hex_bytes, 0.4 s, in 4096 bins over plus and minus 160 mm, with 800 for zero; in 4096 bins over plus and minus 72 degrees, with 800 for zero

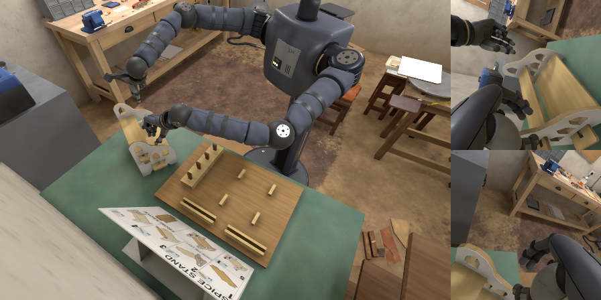R -397 625 817, -7 100 -2, -48 -2 88, 30, tips 15 24 124, 24 69 125, 6 69 125, -9 40 66, -21 39 60. L -278 638 585, -46 87 -19, 53 10 -84, 30, tips 15 -24 124, 23 -69 125, 6 -69 125, -10 -40 66, -22 -38 59. Base. Camera 1653, -1 77 63, 100 1 0

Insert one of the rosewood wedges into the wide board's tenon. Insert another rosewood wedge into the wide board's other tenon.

800800800800800800B068008008008008008008008008008008008008008008008008008008008008005AA7FC9A08017CB64C7F67F193D617800800800800800800800800800
